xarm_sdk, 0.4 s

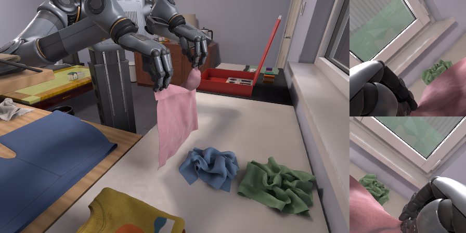R 647 -149 1043, 19 8 -98, 91 37 21, 0, tips 17 46 121, 24 55 124, 6 54 123, -13 51 121. L 560 54 1051, 19 4 -98, -94 -27 -20, 0, tips 13 -51 119, 24 -48 122, 6 -59 125, -13 -50 121. Base. Camera 1039 -415 1199, -69 55 -47, 62 78 0
right.set_servo_cartesian([646.9, -148.5, 1042.9, 168.0, -0.3, 112.3])
right.set_gripper_position(0)
right.move_thumb(16.6, 46.0, 120.7)
right.move_index(24.3, 55.3, 123.6)
right.move_middle(5.6, 54.3, 123.3)
right.move_ring(-13.0, 51.4, 121.0)
left.set_servo_cartesian([559.8, 54.0, 1050.8, -168.7, -0.6, -74.3])
left.set_gripper_position(0)
left.move_thumb(13.2, -50.6, 118.8)
left.move_index(23.6, -48.3, 122.1)
left.move_middle(5.6, -58.5, 125.3)
left.move_ring(-12.8, -50.0, 121.1)
base.move(0.0, 0.0, 0.0)

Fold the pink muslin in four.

right.set_servo_cartesian([646.4, -148.0, 1078.9, 167.9, -0.3, 112.3])
right.move_thumb(21.8, 71.9, 106.2)
right.move_index(22.3, 37.6, 115.4)
right.move_middle(5.6, 46.1, 119.6)
right.move_ring(-13.0, 51.3, 121.1)
left.set_servo_cartesian([560.3, 53.9, 1086.0, -168.7, -0.6, -74.3])
left.move_thumb(21.3, -72.7, 105.8)
left.move_index(22.7, -34.8, 115.0)
left.move_middle(5.6, -46.4, 119.0)
left.move_ring(-12.9, -49.9, 121.1)
